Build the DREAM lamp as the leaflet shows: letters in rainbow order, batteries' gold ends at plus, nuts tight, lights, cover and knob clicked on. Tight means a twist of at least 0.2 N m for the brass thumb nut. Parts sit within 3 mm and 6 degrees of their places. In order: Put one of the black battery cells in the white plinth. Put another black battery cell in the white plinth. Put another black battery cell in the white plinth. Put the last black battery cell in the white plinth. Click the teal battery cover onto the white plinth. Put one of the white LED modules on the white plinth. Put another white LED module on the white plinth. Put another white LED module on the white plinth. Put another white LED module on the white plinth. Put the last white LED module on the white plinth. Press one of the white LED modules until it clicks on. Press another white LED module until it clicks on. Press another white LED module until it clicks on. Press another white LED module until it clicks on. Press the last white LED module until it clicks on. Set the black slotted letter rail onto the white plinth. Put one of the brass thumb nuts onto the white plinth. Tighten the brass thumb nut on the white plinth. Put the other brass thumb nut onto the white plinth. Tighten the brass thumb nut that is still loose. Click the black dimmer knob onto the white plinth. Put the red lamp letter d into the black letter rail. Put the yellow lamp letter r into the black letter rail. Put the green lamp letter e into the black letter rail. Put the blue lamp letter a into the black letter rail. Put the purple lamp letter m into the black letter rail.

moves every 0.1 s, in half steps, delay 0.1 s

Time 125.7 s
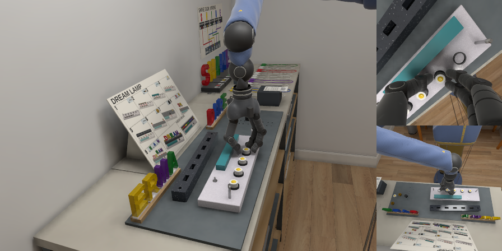C523 R540618472503600500593498536027t500475677i515524678m485524678e571487563

R511424543e554444536
R517424571500502500500e580448556
R523440594
R525458609500502500500
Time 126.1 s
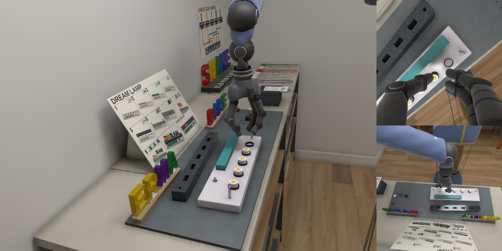C523 R542604481502600500594498535027t500475677i515524678m485524678e583476570

R528474614502502501500
R527486616502504501500e608500566
R530494615e608504560
R530498615502502501500e607514555
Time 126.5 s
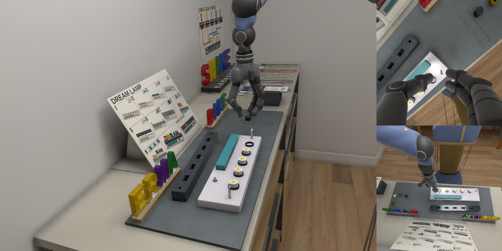C523 R548598509502600499594499533027t500475677i515524678m485524678e612474589

R529504616502502501500e606522551
R529508618502504501500e602526544
R527514616e597528538
R528518614502502501500e595530533
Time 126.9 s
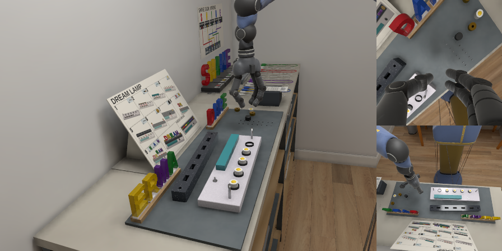C523 R555599535501600499595499531027t500475677i515524678m485524678e635479599

R528520614504502501500e591532530
R530522615504504501500e587534525
R528528612e579534521
R527534612502502501500e570534516
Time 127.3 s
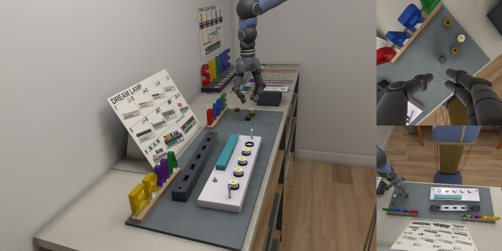C523 R561605560501600499596499529027t500475677i515524678m485524678e653485605

R524536605502502501500e561532513
R521536587e545526509
R517534565504502501500
R510526538
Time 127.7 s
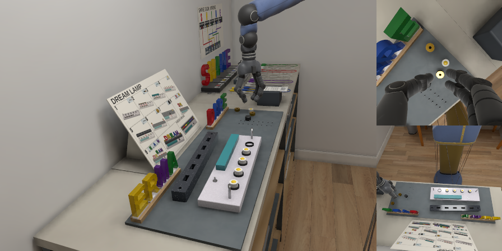C523 R566613581501600499596500528027t500475677i515524678m485524678e663491607

R506518514
R501510502
R501506498
hold
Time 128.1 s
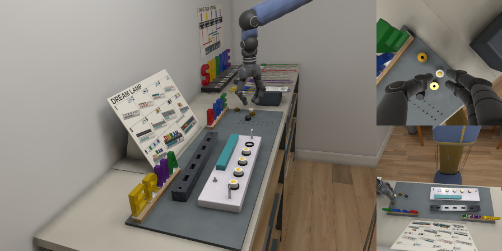C523 R567617585500600500596500528027t500475677i515524678m485524678e664492607

hold
hold
hold
hold
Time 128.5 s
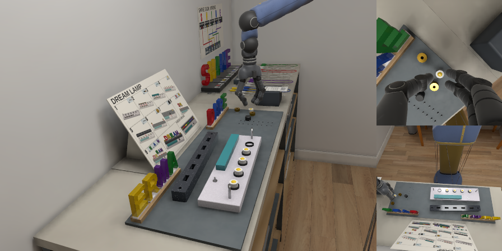C523 R567618585500600500596500528027t500475677i515524678m485524678e664492607

hold
hold
hold
hold
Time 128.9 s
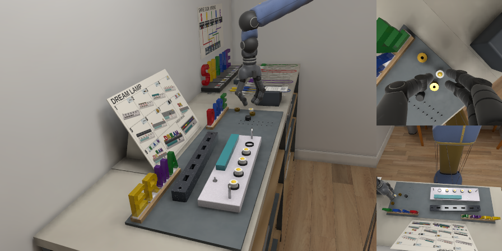C523 R567618585500600500596500528027t500475677i515524678m485524678e664492607

hold
hold
hold
hold
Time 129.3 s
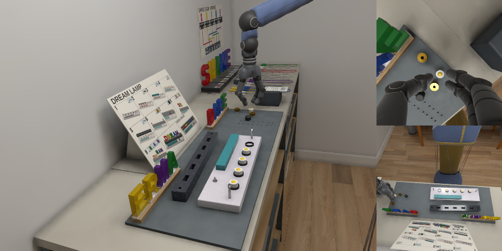C523 R567618585500600500596500528027t500475677i515524678m485524678e664492607

hold
hold
hold
R501514496
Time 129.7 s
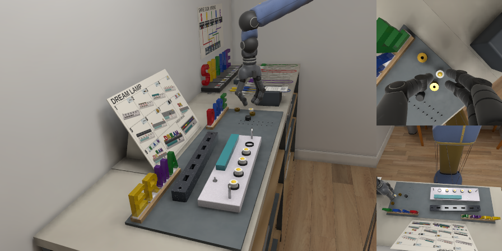C523 R567618585500600500596500528027t500475677i515524678m485524678e664492607

R502532494
R501538496
R501530498
R501516496
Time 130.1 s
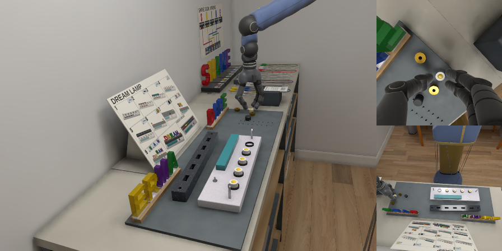C523 R567624585501600501596499528027t500475677i515524678m485524678e662495607

R501504496499500502500
hold
Rt500504500i500497501m500495500
Rt500505500i500496501m500494500
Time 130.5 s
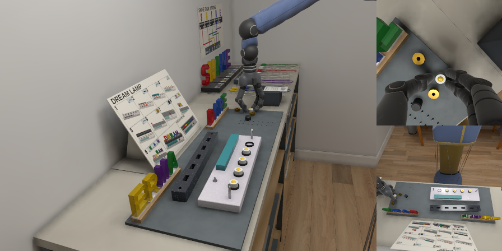C523 R567626585500600500596500528027t500475677i515524678m485524678e662496607

R501496498t500505500i500495500m500494500
Rt500505500i500494500m500495500
Rt500507498i500494498m500494498
Rt500516493i500488495m500487494
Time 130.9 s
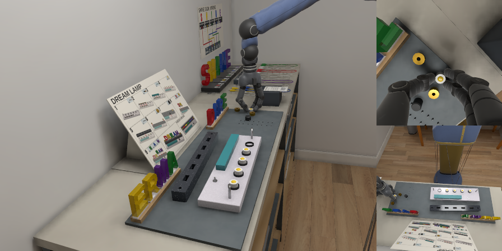C523 R567626585500600500596500528016t500481677i515518678m485519679e662496607

Rt500518491i500487494m500484493
Rt500515493i500490496m500487494
Rm500486495
Rt500515494i500489497m500485495
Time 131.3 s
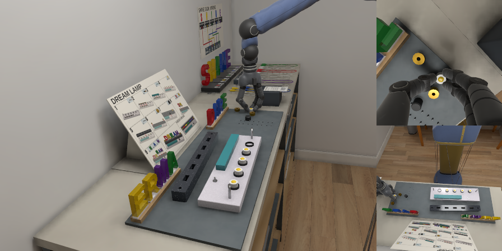C523 R567626585500600500596500528011t500483675i515516677m485518678e662496607

Rt500516493i500489496m500484494
R501494496
R502480494
R499464489t500515494i500490496m500485494
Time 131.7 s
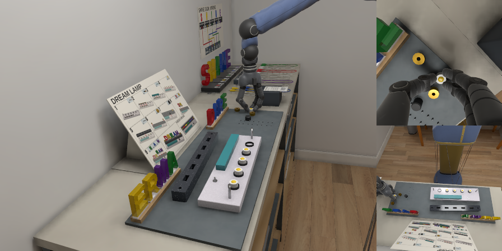C523 R567626585500600500596500528011t500483675i515516677m485518678e662496607

R493442465
R488426434
R480424409
R478432396501498498500t500517493i500488496m500484494
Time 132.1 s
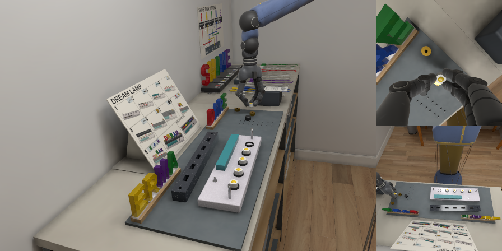C523 R565613575499600500596501528011t500483676i515516677m485518678e660491606

R477442390t500519492i500487495m500482493e441470489
R475448385t500520491i500486494e432466485
R476456381498498499500i500487495e426466481
R476462379t500518492e421470478
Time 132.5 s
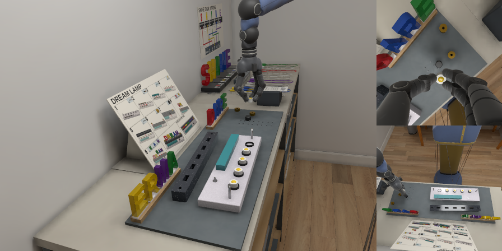C523 R559602552500600501596500529011t500483676i515515677m485518678e645483603

R476470379e413470471
R475476376498498499500
R475482374
R475490374e400486457
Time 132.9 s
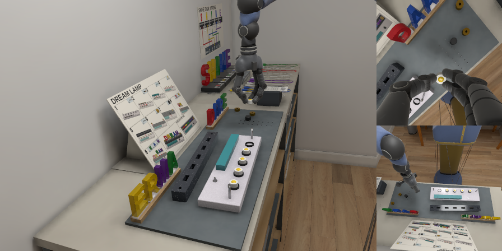C523 R554596526500600501595500530011t500483676i515515677m485518678e624477595

R475502376498498499500e394490449
R474516378e391502444
R478536388e397520446
R480554401e406536450
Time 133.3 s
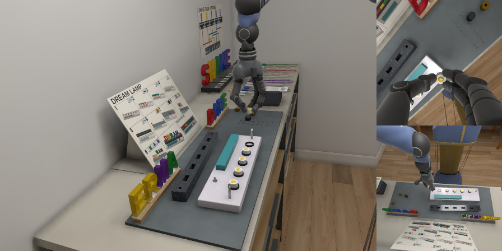C523 R549597504500600501595499531011t500483676i515515677m485518678e605475586

R489566430
R495566459
R499550481
R500530492499498502500
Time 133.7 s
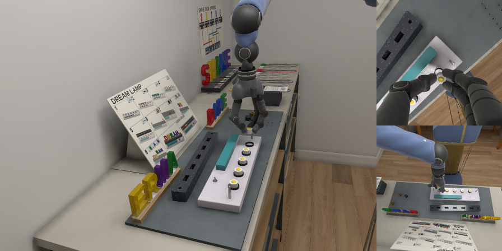C523 R545610488501600501595499531011t500483676i515515677m485518678e587483576

R501514496t500515494i500490496m500484494
R501506498t500512495i500493497m500487495
hold
hold
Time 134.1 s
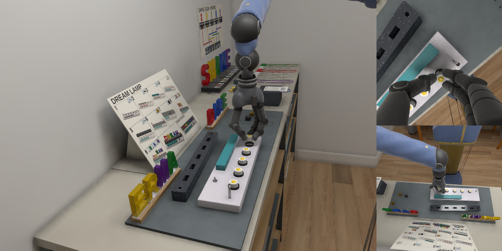C523 R545615488500600500595500532012t500483676i515516677m485518678e586487576

hold
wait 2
R501504496499500498500
R501510496
R501512496499500498500
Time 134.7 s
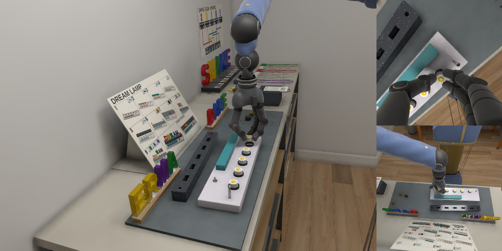C523 R545616487501600500595499532012t500483676i515516677m485518678e586488576

R501512496501500498500
R501510496
R501508496
hold
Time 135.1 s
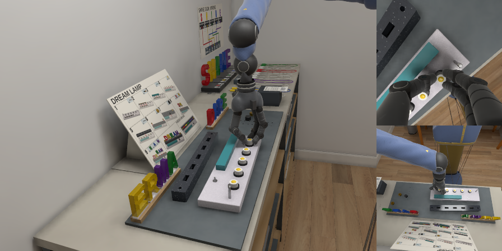C523 R545619487502600500595498532012t500483676i515516677m485518678e585490576

Rt500516493i500490496m500484494
Rt500519492i500488496m500482493
Rt500521490i500486495m500480492
hold
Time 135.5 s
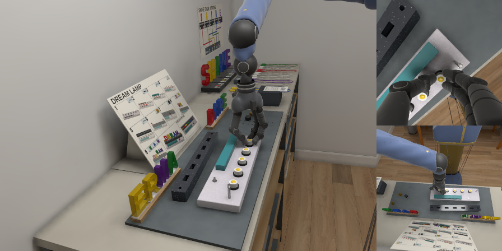C523 R545619487502600500595498532011t500483676i515516677m485517677e585490576

Rt500516493i500490496m500485494
R502500499t500505498i500497499m500495498
R502498499t500499500i500501500m500501500
Rt500498500i500503500m500502500
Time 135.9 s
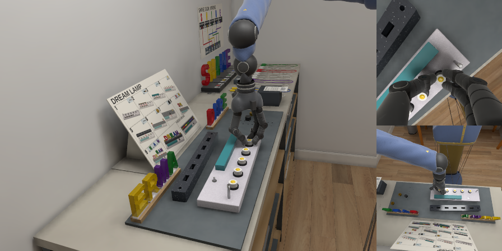C523 R545619487502600500595498532012t500482676i515515677m485517677e585490576

Rt500497500i500504500m500503500
R501496496t500497500i500505500m500504500
Rt500495500i500505500m500505500
Ri500504500m500503500
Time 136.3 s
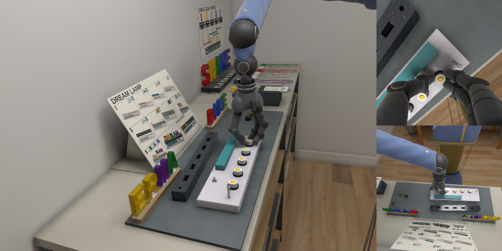C523 R545619487502600500595498532019t500479676i515519677m485521678e585490576

Ri500503501
hold
hold
hold
